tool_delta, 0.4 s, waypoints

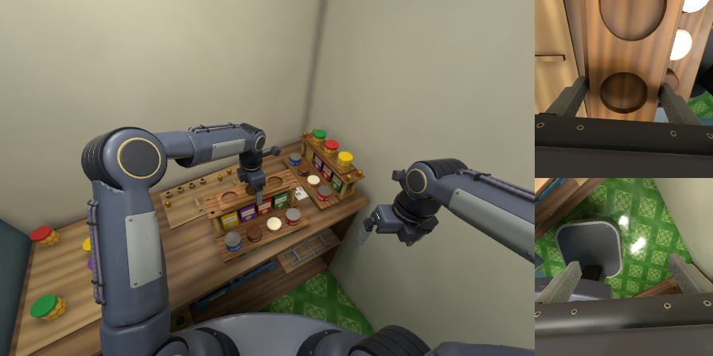R 292 494 253, 0 100 0, 100 0 -1, 110. L -49 572 479, 0 100 0, 42 0 -91, 89. Base. Head 1 46. Camera 726, 0 73 69, 100 0 0

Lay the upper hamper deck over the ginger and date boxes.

R500500500 L500500505500500500490 B500500500
